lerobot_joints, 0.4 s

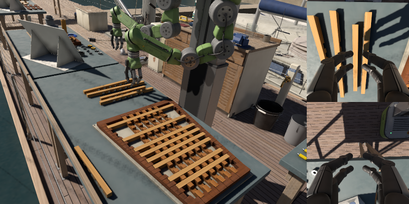R joints 72 -11 71 51 123 144 -39, 214 -608 85, 0 0 -100, 0 100 0, 23, tips 18 -19 146, 18 19 146, -18 19 146, -18 -19 146. L joints -40 -13 65 61 118 150 67, 398 -65 73, -1 1 -100, 1 100 1, 22, tips 18 19 147, 18 -19 146, -18 -19 147, -18 19 147. Torso joints 742. Base. Camera 992 885 633, -53 -67 -52, -81 58 7
{"right_j1.pos": 71.9, "right_j2.pos": -10.9, "right_j3.pos": 71.1, "right_j4.pos": 51.1, "right_j5.pos": 122.7, "right_j6.pos": 144.5, "right_j7.pos": -39.2, "right_grip.pos": 18, "right_thumb_x.pos": 18.4, "right_thumb_y.pos": -19.3, "right_thumb_z.pos": 146.4, "right_index_x.pos": 18.4, "right_index_y.pos": 19.5, "right_index_z.pos": 146.5, "right_middle_x.pos": -18.4, "right_middle_y.pos": 19.5, "right_middle_z.pos": 146.5, "right_ring_x.pos": -18.4, "right_ring_y.pos": -19.5, "right_ring_z.pos": 146.5, "left_j1.pos": -39.6, "left_j2.pos": -12.8, "left_j3.pos": 64.7, "left_j4.pos": 61.2, "left_j5.pos": 118.3, "left_j6.pos": 149.8, "left_j7.pos": 67.4, "left_grip.pos": 17, "left_thumb_x.pos": 18.1, "left_thumb_y.pos": 19.1, "left_thumb_z.pos": 146.8, "left_index_x.pos": 18.4, "left_index_y.pos": -18.6, "left_index_z.pos": 146.0, "left_middle_x.pos": -18.4, "left_middle_y.pos": -19.2, "left_middle_z.pos": 146.6, "left_ring_x.pos": -18.4, "left_ring_y.pos": 19.4, "left_ring_z.pos": 146.6, "t1.pos": 741.8, "forward.pos": 0.0, "left.pos": 0.0, "turn_left.pos": 0.0}

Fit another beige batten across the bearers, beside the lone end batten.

{"right_j1.pos": 71.9, "right_j2.pos": -11.5, "right_j3.pos": 73.0, "right_j4.pos": 49.6, "right_j5.pos": 122.9, "right_j6.pos": 144.3, "right_j7.pos": -39.1, "right_grip.pos": 18, "right_thumb_x.pos": 18.4, "right_thumb_y.pos": -19.5, "right_thumb_z.pos": 147.2, "right_index_x.pos": 18.4, "right_index_y.pos": 19.0, "right_index_z.pos": 146.9, "right_middle_x.pos": -18.4, "right_middle_y.pos": 19.0, "right_middle_z.pos": 146.9, "right_ring_x.pos": -18.4, "right_ring_y.pos": -19.0, "right_ring_z.pos": 146.9, "left_j1.pos": -49.0, "left_j2.pos": -5.7, "left_j3.pos": 57.9, "left_j4.pos": 60.1, "left_j5.pos": 120.8, "left_j6.pos": 147.2, "left_j7.pos": 78.7, "left_grip.pos": 17, "left_thumb_x.pos": 18.1, "left_thumb_y.pos": 19.0, "left_thumb_z.pos": 146.9, "left_index_x.pos": 18.4, "left_index_y.pos": -18.7, "left_index_z.pos": 145.8, "left_middle_x.pos": -18.4, "left_middle_y.pos": -19.1, "left_middle_z.pos": 146.6, "left_ring_x.pos": -18.4, "left_ring_y.pos": 19.7, "left_ring_z.pos": 146.7, "t1.pos": 738.6, "forward.pos": 0.0, "left.pos": 0.1, "turn_left.pos": 0.0}
